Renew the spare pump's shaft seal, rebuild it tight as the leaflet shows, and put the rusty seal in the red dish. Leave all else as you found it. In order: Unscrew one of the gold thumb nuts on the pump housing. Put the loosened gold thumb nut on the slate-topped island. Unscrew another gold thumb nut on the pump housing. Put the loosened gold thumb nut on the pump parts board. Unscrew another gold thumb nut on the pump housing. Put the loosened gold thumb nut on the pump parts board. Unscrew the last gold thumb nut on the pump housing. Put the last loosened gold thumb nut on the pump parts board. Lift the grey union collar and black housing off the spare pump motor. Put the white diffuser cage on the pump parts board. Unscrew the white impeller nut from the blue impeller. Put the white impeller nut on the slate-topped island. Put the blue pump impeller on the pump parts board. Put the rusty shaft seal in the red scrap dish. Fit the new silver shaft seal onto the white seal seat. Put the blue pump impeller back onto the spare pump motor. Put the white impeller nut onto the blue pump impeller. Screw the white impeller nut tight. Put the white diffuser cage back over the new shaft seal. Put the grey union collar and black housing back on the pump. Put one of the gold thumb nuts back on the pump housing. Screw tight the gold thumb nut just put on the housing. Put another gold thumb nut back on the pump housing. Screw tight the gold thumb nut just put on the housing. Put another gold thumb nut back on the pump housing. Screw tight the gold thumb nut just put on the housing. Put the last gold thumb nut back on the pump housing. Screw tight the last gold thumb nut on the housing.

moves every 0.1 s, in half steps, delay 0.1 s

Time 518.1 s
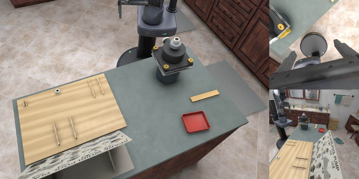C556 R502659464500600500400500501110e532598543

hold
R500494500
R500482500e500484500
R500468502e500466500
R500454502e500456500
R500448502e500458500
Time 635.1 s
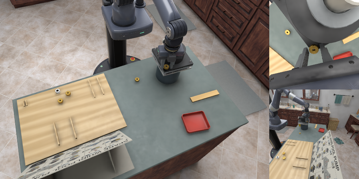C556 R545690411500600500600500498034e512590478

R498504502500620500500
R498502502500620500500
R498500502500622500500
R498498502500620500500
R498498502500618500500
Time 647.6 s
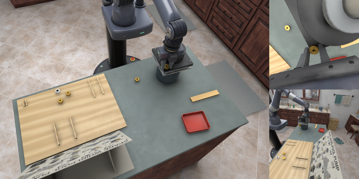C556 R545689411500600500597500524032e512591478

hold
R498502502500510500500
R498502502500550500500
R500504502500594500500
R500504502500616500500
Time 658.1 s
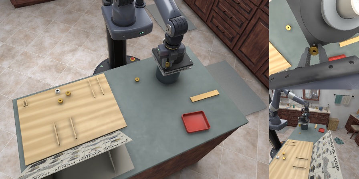C556 R545686411500600500597500523023e511590479

R469454500500526500500
R442450495500544500500
R409468487500560500500
R384494480500576500500
R374516476500590500500
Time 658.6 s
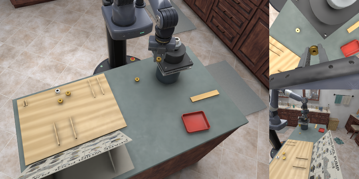C556 R526676408501600500597499476023e502585483

R379532475500598500500
R386542477500604502500
R394546480500608502500
R403544484500608500500
R407544487500610500500
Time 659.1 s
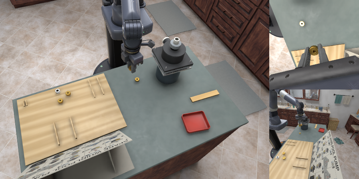C556 R496687401501600500534500406023e491588476

R408542491500608502500
R410542493500608502500
R407542495500610500500
R405542496500610500500
R400544500500608500500
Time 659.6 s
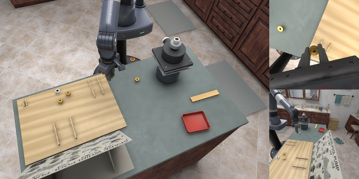C556 R471699399501600500437500422023e480594469

R394548502500608502500
R391550506500604502500
R388556509500600500500
R390566510500590500500
R402572512500578502500
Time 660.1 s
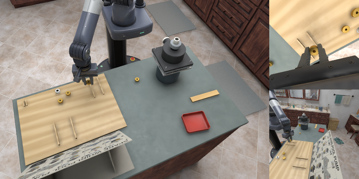C556 R442715400501600501400501506023e464604462

R433570510500560502500
R462564507500544502500
R487550504498524502500
R498534502498510502500
R502518502500502500500
